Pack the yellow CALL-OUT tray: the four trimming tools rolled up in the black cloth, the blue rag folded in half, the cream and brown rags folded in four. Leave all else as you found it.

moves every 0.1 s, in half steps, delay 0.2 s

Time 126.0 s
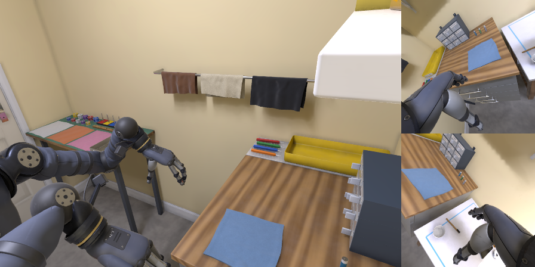C526 R463616328500600500599500487096t515488623i521606624m504606625r487607622l472604602e422582253 L463625416500600500401500513096t515512623i521394624m504394625r487393622l472396602e395629461

hold
R500496500 L500496500
R500486500e500486500 L500486500e500486500
R500472500e500472500 L500472500e498472501
R498462501e500462500 L499462498e500462500
R498454499e500456500 L498452499e504456501
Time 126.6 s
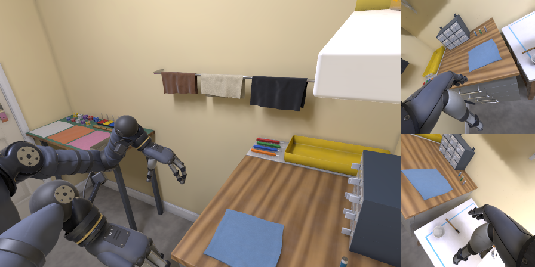C526 R463614328500600500599500487096t515488623i521606624m504606625r487607622l472604602e422581253 L463623416500600500401500513096t515512623i521394624m504394625r487393622l472396602e395628461

R500448500e500454500 L498448501e506454500
R500454500e500458500 L500456500e502458499
R500460500e500460500 L500460500e500460500
R500462500e500460500 L500460500e500460500
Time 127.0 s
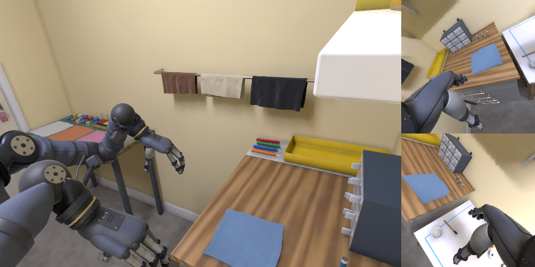C526 R463604328500600500599500487096t515488623i521606624m504606625r487607622l472604602e422571253 L463613416500600500401500513096t515512623i521394624m504394625r487393622l472396602e396619461

R500460500e500460500 L500460500e500460500
R500460500e500460500 L500460500e500460500
R499460498e500462500 L500462500e500462500
R499462498e500462500 L500462500e500462500
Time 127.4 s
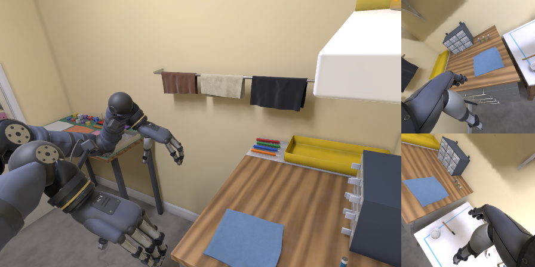C526 R463595328500600500599500487096t515488623i521606624m504606625r487607622l472604602e422563253 L463604416500600500401500513096t515512623i521394624m504394625r487393622l472396602e396610461

R500462500e500462500 L499462498e500462500
R500464500e500462500 L499462498e498462501
R500462500e500462500 L500460500e498462501
R498464501e500462500 L500464500e496464499
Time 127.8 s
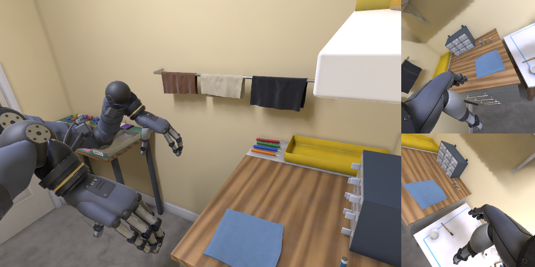C526 R463586328500600500599500487096t515488623i521606624m504606625r487607622l472604602e422554253 L463595416500600500401500513096t515512623i521394624m504394625r487393622l472396602e396601461

R498474501e500468500 L500476500e492470500
R500488500 L498490501e494484500
hold
hold
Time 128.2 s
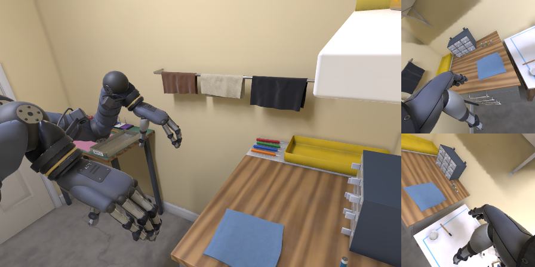C526 R463580328500600500599500487096t515488623i521606624m504606625r487607622l472604602e422546253 L463589416500600500401500513096t515512623i521394624m504394625r487393622l472396602e395593461

L502498499
hold
hold
R498500501
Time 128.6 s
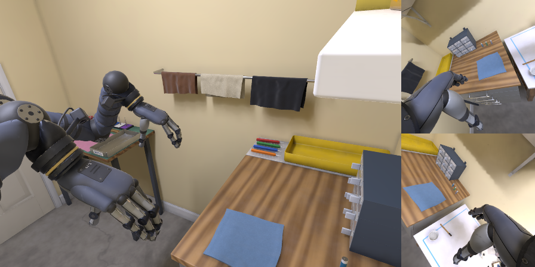C526 R463580328500600500599500487096t515488623i521606624m504606625r487607622l472604602e422546253 L463589416500600500401500513096t515512623i521394624m504394625r487393622l472396602e395593461

R497504503503500503500
R491508506506498507500
R487512507509498510500
R482514511514498513500
R477518514517498516500e495510489
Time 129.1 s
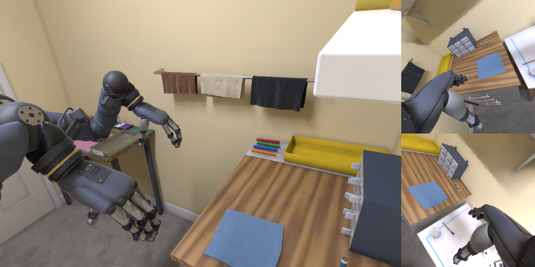C526 R461581329497600503599504488096t515488623i521606624m504606625r487607622l472604602e422547252 L463589416500600500401500513096t515512623i521394624m504394625r487393622l472396602e395593461

R470520518520498520500e495514489
R464518522523498525500e496518486
R461518527528498528500e494522485
R456516528531500531500e492530484 Le500500500
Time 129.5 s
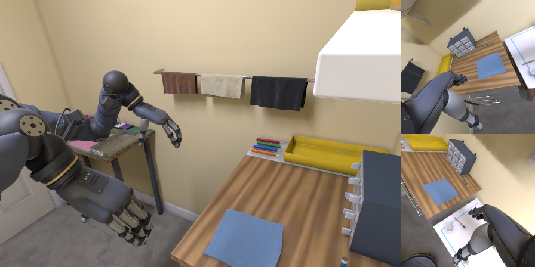C526 R455585333483597516598519490096t515488623i521606624m504606625r487607622l472604602e421550250 L463589416500600500401500513096t515512623i521394624m504394625r487393622l472396602e395593461

R450510530534502535500e489536480
R446502533539502537500e487534481
R445496533542504543500e484538477 L498500499
R445484533543506547500e485536481
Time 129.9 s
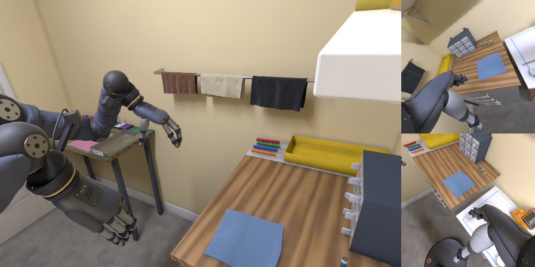C526 R444588341460583539590544498096t515488623i521606624m504606625r487607622l472604602e419556247 L463589416500600500401500513096t515512623i521394624m504394625r487393622l472396602e395593461

R446472531546508548500e479540476
R451460527549510551500e478540479
R456448522550512555500e473544474
R465436515551516561500e471544477
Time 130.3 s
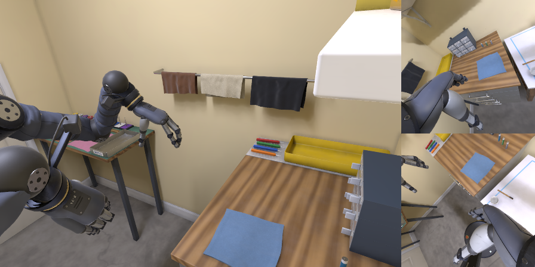C526 R431582349439548564570570513096t515488623i521606624m504606625r487607622l472604602e415564243 L463589416500600500401500513096t515512623i521394624m504394625r487393622l472396602e395593461

R479426506552518565500e469540477
R495420495551520567500e464544474
R511418485549522570500e463544477
R528418472550524574500e461542477
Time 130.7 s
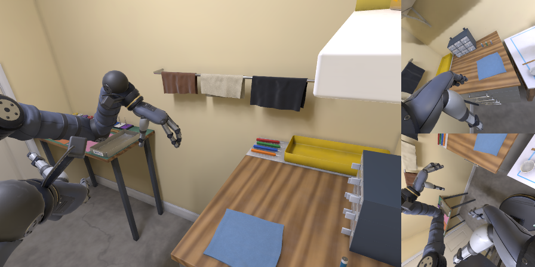C526 R425565352440490579535586537096t515488623i521606624m504606625r487607622l472604602e409573237 L463589416500600500401500513096t515512623i521394624m504394625r487393622l472396602e395593461

R545420457551524578500e457542476
R562428443550524582500e455540479
R577440430549524584500e454538481
R588456417547522587500e454536481
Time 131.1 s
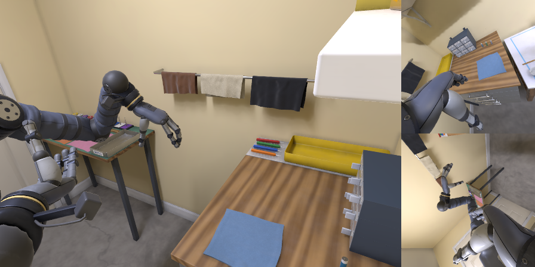C526 R434545345476436573497575566096t515488623i521606624m504606625r487607622l472604602e401582232 L463589416500600500401500513096t515512623i521394624m504394625r487393622l472396602e395593461

R593474405548520589500e452534484
R597494398550518590500e450534484
R596516392550516590500e451532486
R589536388552512590500e449530486
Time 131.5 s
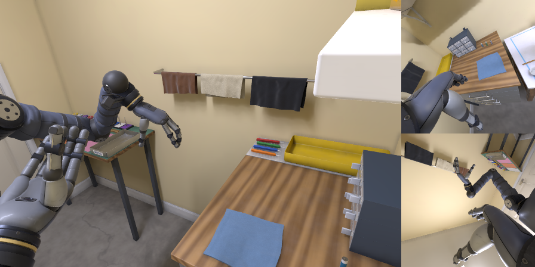C526 R455536325537419545471536589096t515488623i521606624m504606625r487607622l472604602e391589228 L463589416500600500401500513096t515512623i521394624m504394625r487393622l472396602e395593461

R580554388554510589500e449526488
R569570393554508587500e450522490
R556582399553506585500
R540590407555504583500
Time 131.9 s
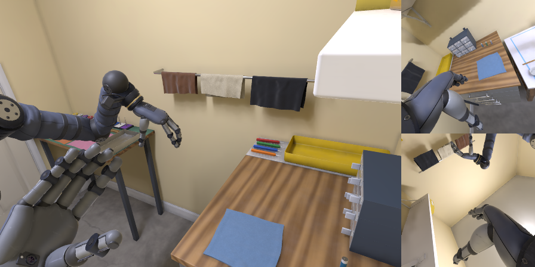C526 R476546300587452513474478594096t515488623i521606624m504606625r487607622l472604602e380594224 L463589416500600500401500513096t515512623i521394624m504394625r487393622l472396602e395593461

R523596415554502579500
R510598427555500577500
R496596439556498572500e456508491
R483590451555496568500e456506491
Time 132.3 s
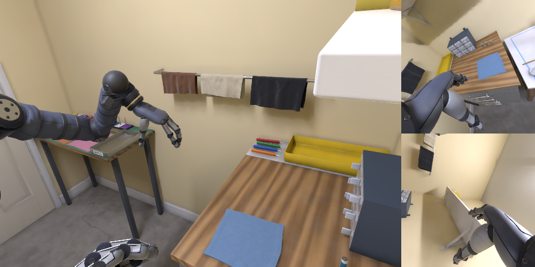C526 R484569280600509504503435576096t515488623i521606624m504606625r487607622l472604602e370597222 L463589416500600500401500513096t515512623i521394624m504394625r487393622l472396602e395593461

R473580460553496567500e457504493
R467570469554494563500e460504496
R461560477552494557500e462500496
R458548482551494553500e465498493
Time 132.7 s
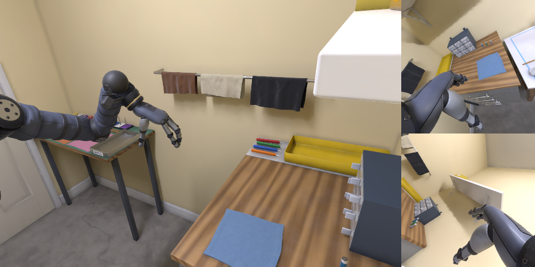C526 R479589270582553521540421545096t515488623i521606624m504606625r487607622l472604602e360597219 L463589416500600500401500513096t515512623i521394624m504394625r487393622l472396602e395593461

R455536487548494549500e467494492
R456526491547492546500
R457516493546492542500
R457508495543492538500
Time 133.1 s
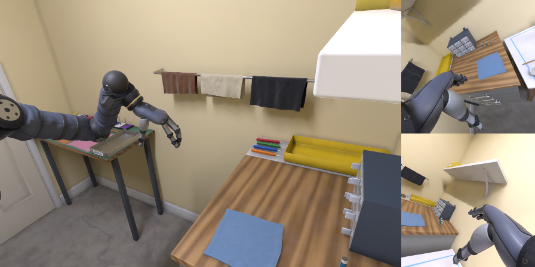C526 R469600268556568548569430519096t515488623i521606624m504606625r487607622l472604602e352597218 L463589416500600500401500513096t515512623i521394624m504394625r487393622l472396602e395593461

R460500496540492535500
R464494495539494529500
R467492494536494526500e480490495
R470488495533494522500
